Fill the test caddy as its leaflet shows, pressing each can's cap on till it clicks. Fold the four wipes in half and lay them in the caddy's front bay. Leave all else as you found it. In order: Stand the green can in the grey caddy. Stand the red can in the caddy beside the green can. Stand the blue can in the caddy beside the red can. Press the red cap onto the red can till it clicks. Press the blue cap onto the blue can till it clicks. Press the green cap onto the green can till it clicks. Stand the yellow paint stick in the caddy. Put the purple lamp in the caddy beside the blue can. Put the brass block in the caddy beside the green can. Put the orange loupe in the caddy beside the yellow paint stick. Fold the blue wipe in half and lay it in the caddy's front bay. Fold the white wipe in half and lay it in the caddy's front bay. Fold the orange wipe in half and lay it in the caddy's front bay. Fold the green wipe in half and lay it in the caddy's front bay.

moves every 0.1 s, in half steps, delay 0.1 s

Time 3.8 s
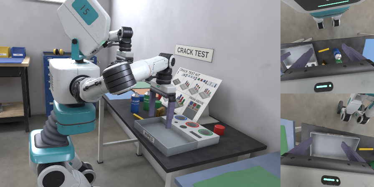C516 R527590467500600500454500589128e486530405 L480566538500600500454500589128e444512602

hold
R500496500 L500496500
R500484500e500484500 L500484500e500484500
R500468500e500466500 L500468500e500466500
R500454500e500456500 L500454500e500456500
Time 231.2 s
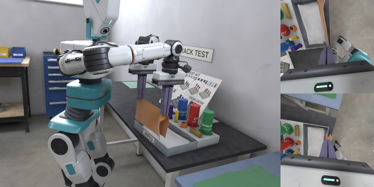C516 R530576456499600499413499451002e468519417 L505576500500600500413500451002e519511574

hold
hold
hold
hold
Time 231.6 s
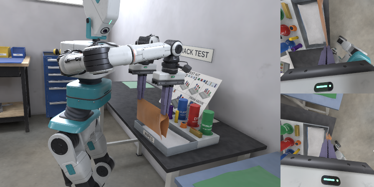C516 R530576456499600499413499451002e468519417 L505576500500600500413500451002e519511574

hold
hold
hold
hold
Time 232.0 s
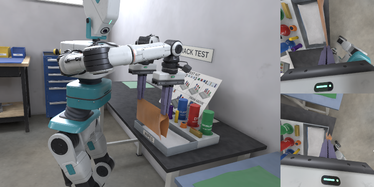C516 R530576456499600499413499451002e468519417 L505576500500600500413500451002e519511574

hold
hold
hold
hold
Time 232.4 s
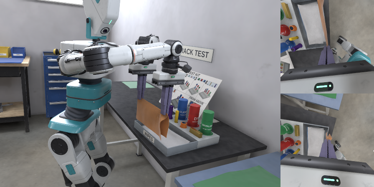C516 R530576456499600499413499451002e468519417 L505576500500600500413500451002e519511574

hold
R499508498 L498508497
R496516495502500499500 L496518495
R493526491 L494526492
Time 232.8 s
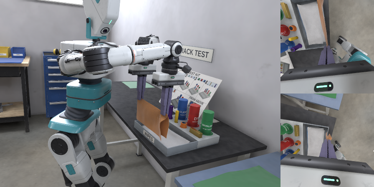C516 R530577456500600500413499451002e467520416 L505578500500600500413500451002e519511574

R491532489 L493532491
R490536490500502500500 L493536491
R491536489 L494538492500502500500
R497536492 L498536494
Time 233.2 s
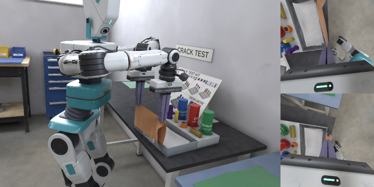C516 R528585453500600500412500452002e464523414 L503585498500600500413500452002e519515571

R506532501 L506530498
R518526506 L518524506
R527520512 L528520513
R531516516 L532518518
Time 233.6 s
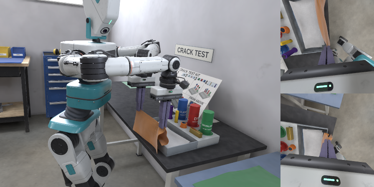C516 R531591454500600500412500452002e467526415 L507591499500600500412500452002e520518573

R533514520 L533516520
R536514520 L536514520
R538516519500500497500 L536514520
R536516520 L536516520
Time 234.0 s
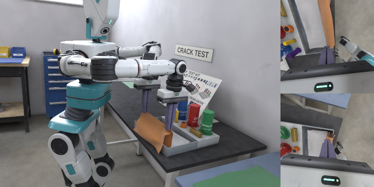C516 R539595459500600500412500452002e474527420 L514594503500600500412500452002e523520578

R535514518 L536516520
R534518517 L532518518
R532522518 L532520518
R531524516 L531524516
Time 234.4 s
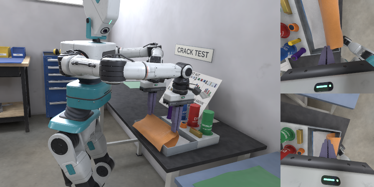C516 R546599463500600500412500452002e481529426 L522598507500600500412500452002e524523582

R530526515 L530528515
R530528515 L527528515
R530528515 L528528516
R527530515 L528532516
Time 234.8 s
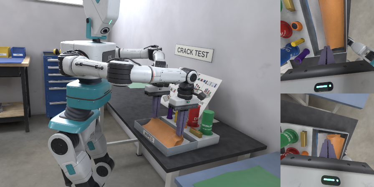C516 R553605466500600501412500452002e486532432 L528605511500600500412500452002e525527585

R524532511 L526532513
R520530510 L521528511
R517528509 L517526509
R513520507 L511520507
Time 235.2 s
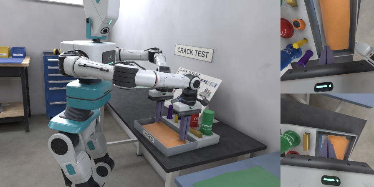C516 R558611469500600500412500452002e490535437 L533611513500600500412500452002e526530587

R508514504 L507514505
R504506502 L504508502
hold
hold
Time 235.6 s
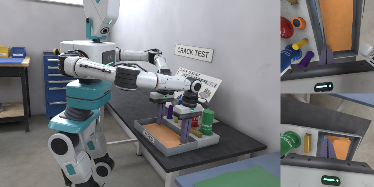C516 R559613469500600500412501452002e491536438 L534613514500600500412500452002e526531587

R500500500
R500500500498500501519 L500500500500500500520
R503500500 L501498502
R504500502 L504498502
R504500502 L505500503
R505500503 L505500503
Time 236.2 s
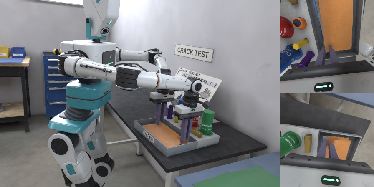C516 R559613470500600500412500452021e491536440 L535613514500600500412500452022e526531588

R505498503 L505498503
R505496503 L504494502
R503484500 L503484500
R500472500 L500472500
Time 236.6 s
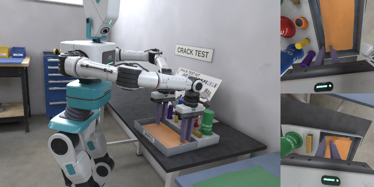C516 R560612470500600500412500452021e492536441 L536612515500600500412500452022e526531588

R500458500 L500458500
R498448501500502500505 L500448500500500500504
R500438500 L500440500
R500434500500500500512 L500434500500500500511
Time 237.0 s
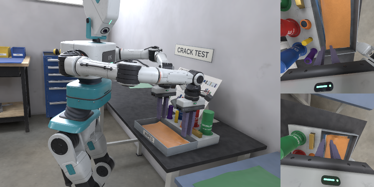C516 R560602470500600500412500452021e491531440 L536602515500600500412500452022e526525589

R500434500 L501434502
R500434500500500503507 L501434502501500502507
R500438503500502503500 L501438504501502502500
R497446505500506500500 L503446508500506500500
